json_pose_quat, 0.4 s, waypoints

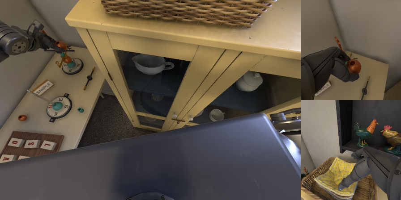R 395 -188 674, 31 59 -74, 94 -30 16, 81, tips 13 -10 103, 18 89 104, 3 90 105, -11 90 102, -24 88 86. L 610 299 229, 24 -40 -88, -86 -51 -1, 24, tips 12 -14 104, 12 -63 105, 5 -38 53, -8 -35 47, -18 -35 43. Base. Camera 112 -11 611, 41 -8 -91, -19 -98 0
{"right": {"position": [0.395, -0.188, 0.674], "rotation": [0.148, -0.736, -0.574, -0.326], "gripper": 0.081, "thumb": [0.013, -0.010, 0.103], "index": [0.018, 0.089, 0.104], "middle": [0.003, 0.090, 0.105], "ring": [-0.011, 0.090, 0.102], "little": [-0.024, 0.088, 0.086]}, "left": {"position": [0.610, 0.299, 0.229], "rotation": [0.117, 0.842, -0.482, 0.212], "gripper": 0.024, "thumb": [0.012, -0.014, 0.104], "index": [0.012, -0.063, 0.105], "middle": [0.005, -0.038, 0.053], "ring": [-0.008, -0.035, 0.047], "little": [-0.018, -0.035, 0.043]}, "base": [0.000, 0.000, 0.000]}

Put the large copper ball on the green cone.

{"left": {"position": [0.474, 0.400, 0.232], "rotation": [0.129, 0.820, -0.521, 0.200], "gripper": 0.009, "thumb": [0.014, -0.032, 0.101], "index": [0.014, -0.044, 0.101], "ring": [-0.008, -0.036, 0.047]}}
